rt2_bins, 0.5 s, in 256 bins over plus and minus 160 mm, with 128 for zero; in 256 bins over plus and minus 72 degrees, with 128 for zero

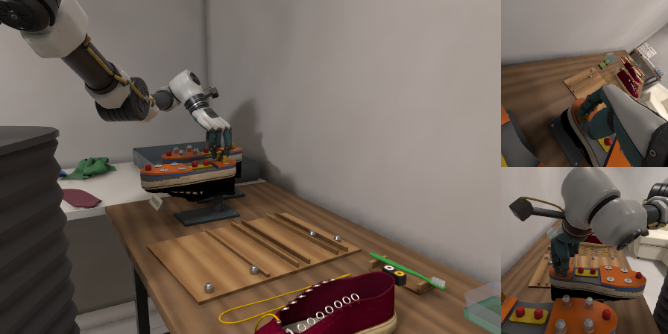R 554 -369 169, 1 -1 -100, -51 -86 0, 6, tips 8 36 123, 23 51 123, 5 62 126, -10 40 57, -21 41 52. Base. Camera -602 -577 418, 97 10 -24, 10 -99 -1

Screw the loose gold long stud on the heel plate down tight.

0 128 128 128 128 128 114 255 130 128 128 129 130 129 128 130 129 127 129 127 128 129 128 128 128 128
